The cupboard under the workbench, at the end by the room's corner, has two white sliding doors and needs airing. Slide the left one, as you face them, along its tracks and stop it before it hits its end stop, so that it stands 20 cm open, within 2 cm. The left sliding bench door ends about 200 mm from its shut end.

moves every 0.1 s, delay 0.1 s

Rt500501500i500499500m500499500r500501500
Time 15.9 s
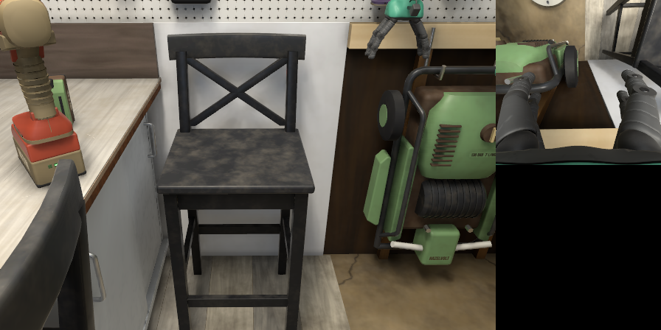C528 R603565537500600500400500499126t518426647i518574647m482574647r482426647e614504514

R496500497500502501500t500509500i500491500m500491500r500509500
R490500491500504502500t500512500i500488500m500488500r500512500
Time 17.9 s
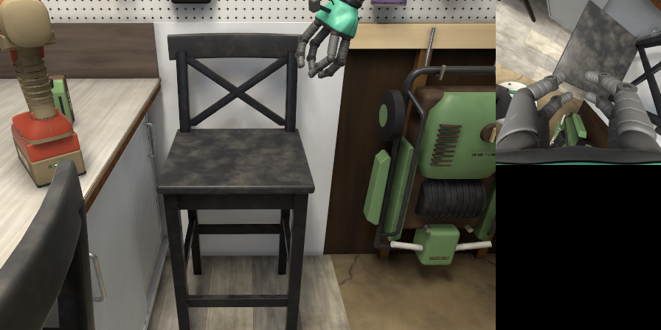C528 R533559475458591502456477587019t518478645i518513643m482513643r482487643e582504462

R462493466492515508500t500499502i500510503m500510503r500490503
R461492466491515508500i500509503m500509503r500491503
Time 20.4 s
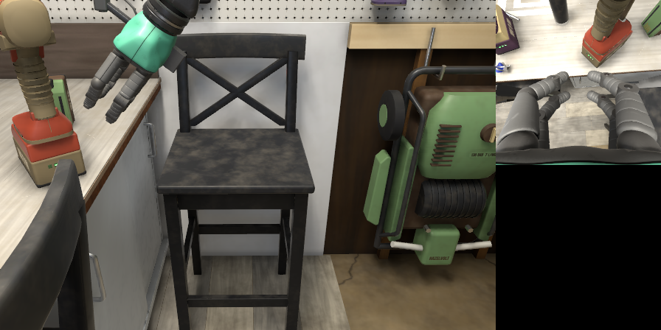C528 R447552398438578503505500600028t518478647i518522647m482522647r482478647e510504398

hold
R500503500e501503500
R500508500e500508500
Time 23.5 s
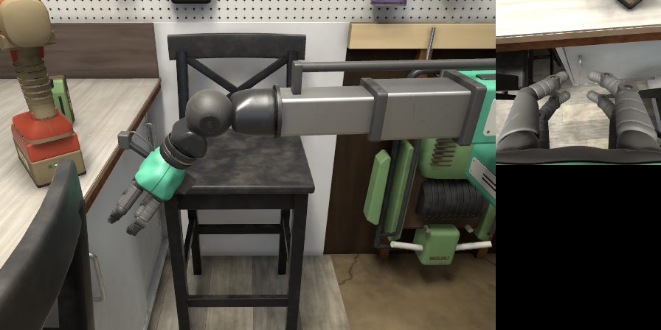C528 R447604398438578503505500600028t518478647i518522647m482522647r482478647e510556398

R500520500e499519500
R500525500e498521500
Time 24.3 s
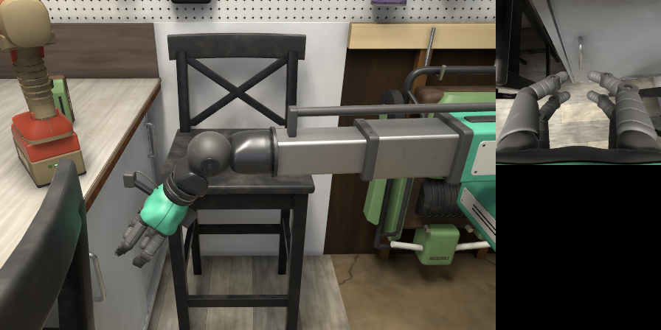C528 R447623398439579503505500600028t518478647i518522647m482522647r482478647e510574398

R500526500e499521500
R500526500e499521500
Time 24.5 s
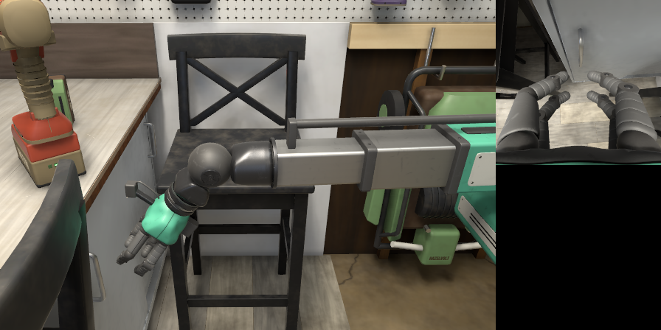C528 R447628398439579503505500600028t518478647i518522647m482522647r482478647e510579398

R500525500e500521500
R500525500e500521500
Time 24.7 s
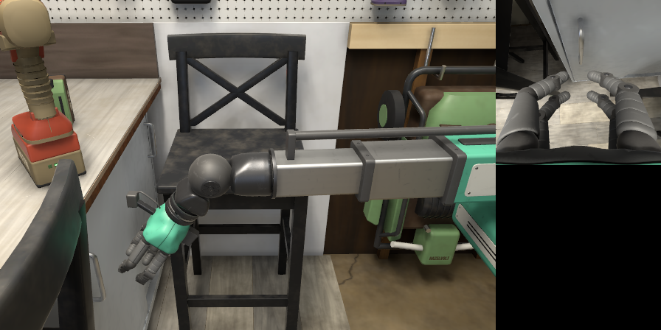C528 R447633398439579503505500600028t518478647i518522647m482522647r482478647e509584398

R500525500e499521500
R500525500e500521500
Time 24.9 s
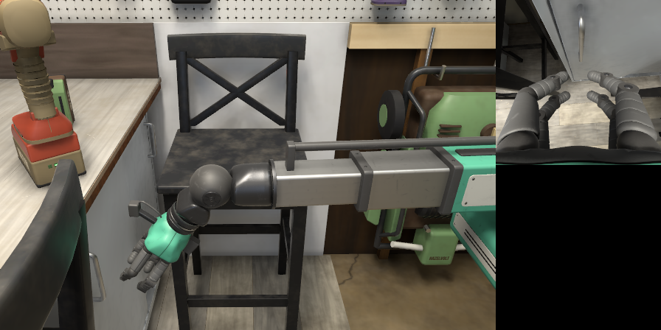C528 R447638398439579503505500600028t518478647i518522647m482522647r482478647e510589398

R500525500e500521500
R500525500e499521500
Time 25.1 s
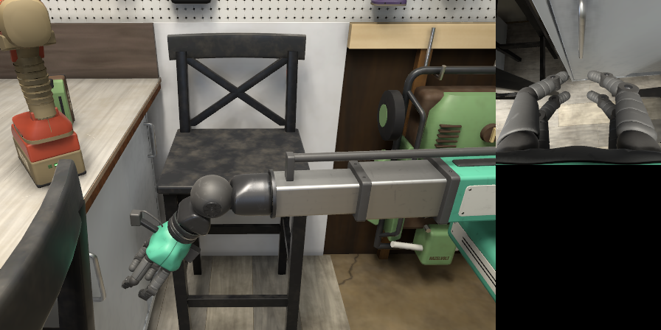C528 R447643398439579503505500600028t518478647i518522647m482522647r482478647e510594398

R500524500e500521500
R500521500e502521500
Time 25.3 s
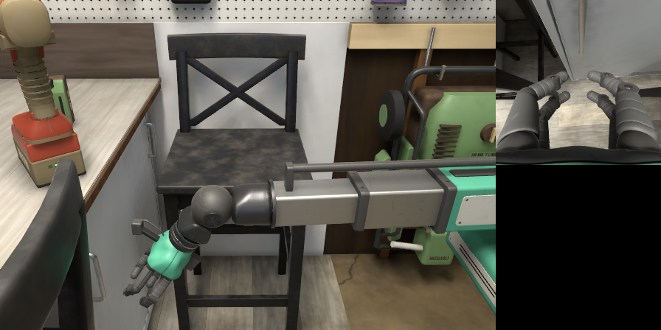C528 R447649398439579503505500600028t518478647i518522647m482522647r482478647e510602398

R500516500e503518500
R500509500e501511500
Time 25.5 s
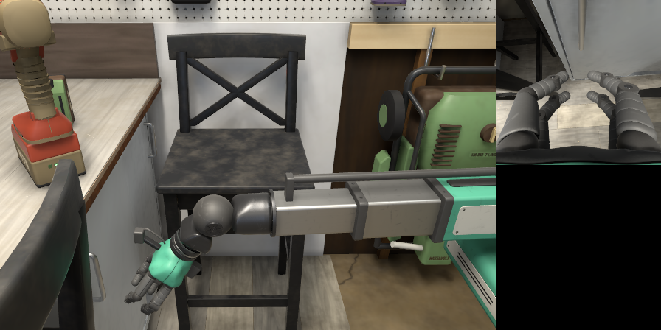C528 R447652398438578503505500600028t518478647i518522647m482522647r482478647e510604398

R500503500e500503500
hold
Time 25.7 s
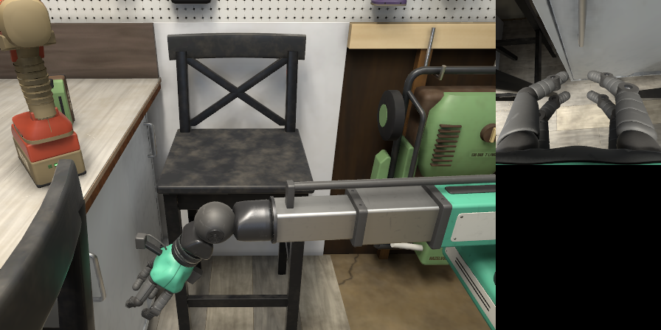C528 R447655398437578503505500600028t518478647i518522647m482522647r482478647e510607398

hold
R494497501500500502500
R488494501500500504500
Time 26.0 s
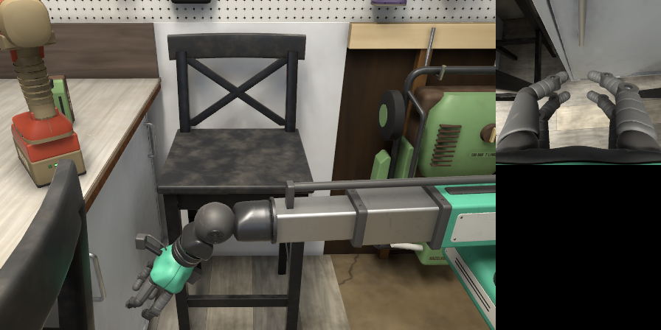C528 R447655398438578503505500600028t518478647i518522647m482522647r482478647e510607398

R480491502500500507500
R475488503500500509500
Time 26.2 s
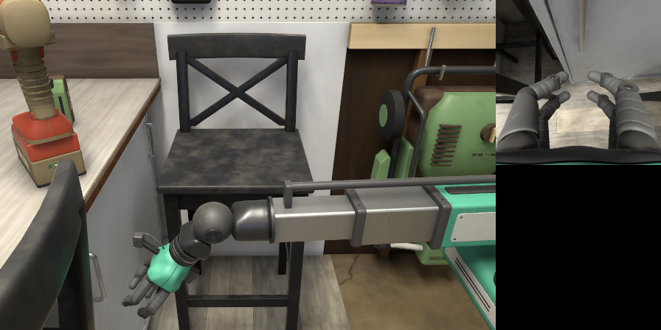C528 R444654398435576503505500600028t518478647i518522647m482522647r482478647e509607398

R474487503501500509500
R477488503501500508500
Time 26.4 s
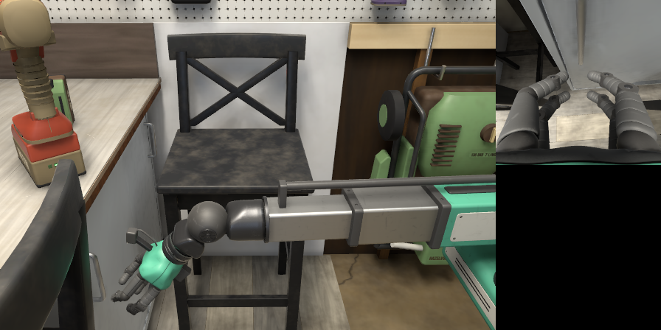C528 R439651399430572503505500600028t518478647i518522647m482522647r482478647e506607399

R481491502500500506500
R485494501500500504500t500504500i500495500m500495500r500505500
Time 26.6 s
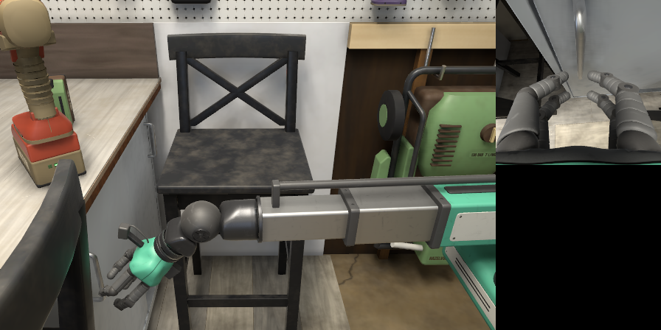C528 R433648400426567504505500600028t518478647i518522647m482522647r482478647e504607399

R489497501t500505500
R493499501500500501500t500505500i500494500m500494500r500506500
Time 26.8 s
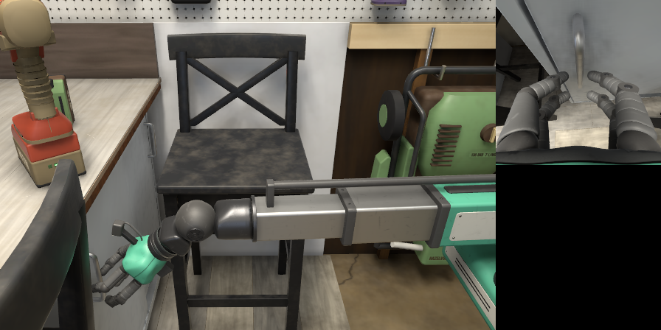C528 R429647400424565504505500600024t518480647i518520647m482520647r482480647e500607399

Rt500505500i500494500m500494500r500506500
R499500500t500505500i500494500m500494500r500505500
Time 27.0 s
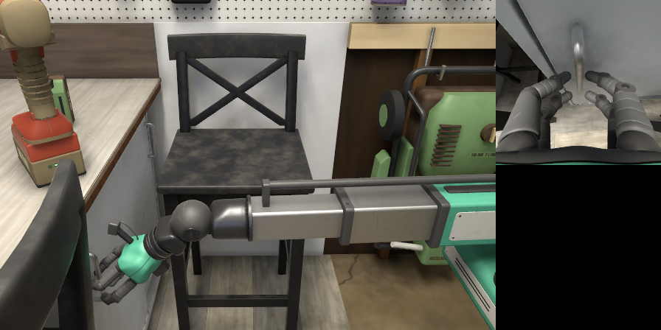C528 R428647400424565503505500600019t518483647i518517647m482517647r482483647e500607400

Rt500505500i500494500m500494500r500506500
Rt500505500i500494500m500494500r500506500
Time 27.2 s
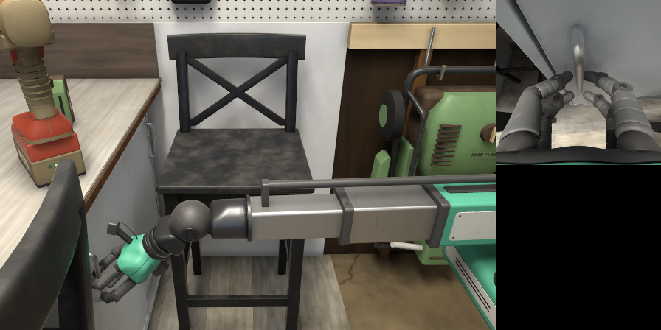C528 R428646400424564503505500600013t518486647i518514647m482514647r482486647e500607400

Rt500505500i500494500m500494500r500506500
Rt500505500i500494500m500494500r500506500
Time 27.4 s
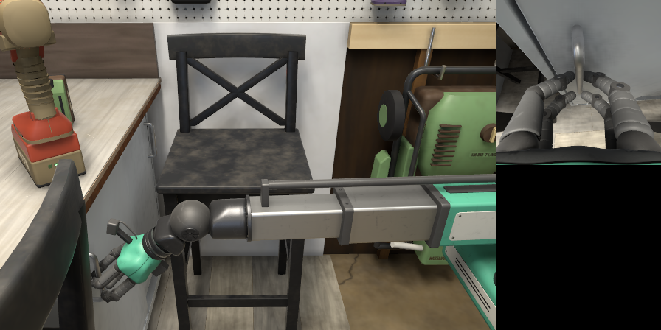C528 R428646400424564503505500600005t518489647i518510647m482510647r482490647e500607400

Rt500505500i500495500m500495500r500505500
R500500501t500502499i500495498m500495498r500505498
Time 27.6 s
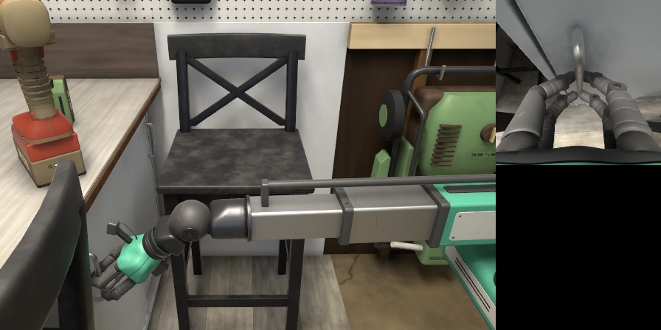C528 R428646400424564503505500600000t518492647i518508647m482508647r482492647e500607400

R500500505500501500500t500510494i500483490m500482490r500517490
R500500510500502500500t500519488i500470480m500470480r500529480
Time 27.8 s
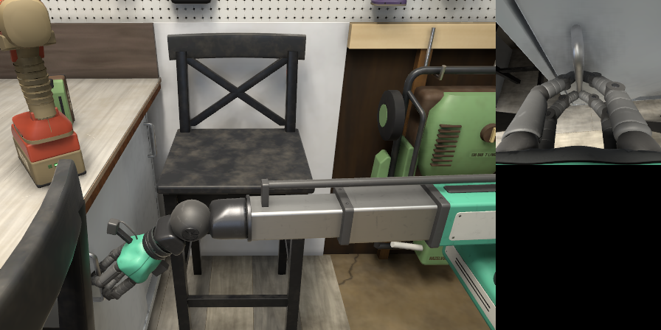C528 R428646400424564503505500600000t518493647i518507648m482507648r482493647e500607400

R500500517500504500500i500474483m500472482r500528482
R500500527500506500500t500520488i500474482m500472481r500532480
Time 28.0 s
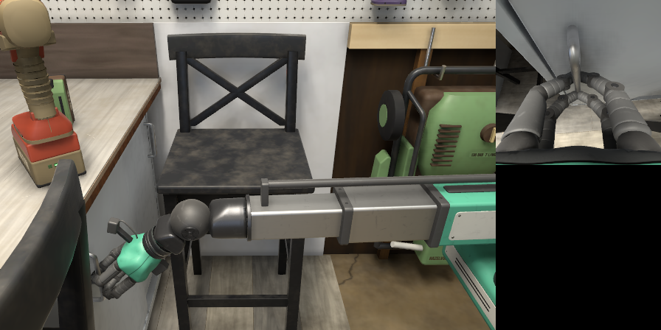C528 R428647401424564504506500600000t519493646i518502645m482504645r482492647e500607400

R500500535501507500500t500523486i500471479m500469478r500535477
R500500540501508501500t500526484i500468476m500467475r500538473
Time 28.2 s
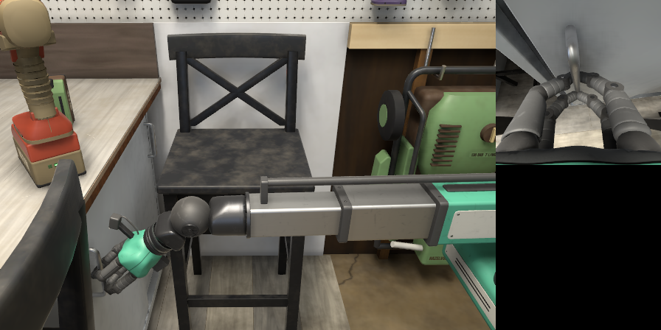C528 R428647406424565507510501600000t519493646i518502645m482503645r482492646e499607403

R500499541501508501500m500467476
R499499542501509500500
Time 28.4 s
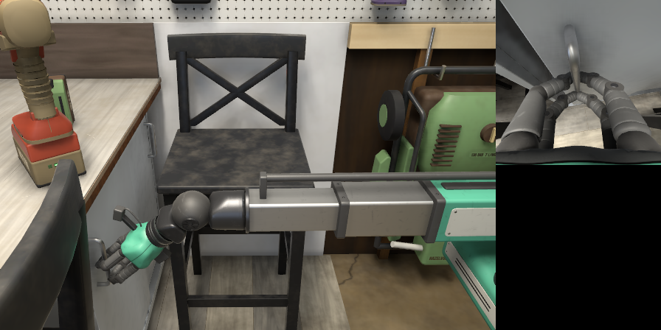C528 R428647414424565511515501599000t519493646i518502645m482503645r482492646e499607407

R499499541500509500500r500537474
R499499541500509501500
